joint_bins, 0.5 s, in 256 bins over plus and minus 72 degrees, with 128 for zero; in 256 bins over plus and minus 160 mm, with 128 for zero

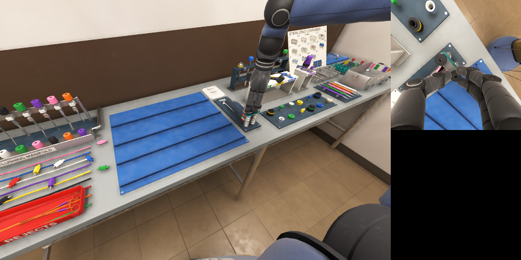R joints 138 57 -133 121 -77 20 -3, 628 -406 119, 0 0 -100, -86 52 0, 11, tips 0 -21 176, 15 9 176, -15 15 178. Torso joints 600. Base. Head -14 44. Camera 134 -28 535, 69 -17 -70, -24 -97 0

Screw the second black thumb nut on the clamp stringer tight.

128 129 128 128 128 128 117 30 128 112 133 128 137 131 128 144 134 128 128 128 128 128 128
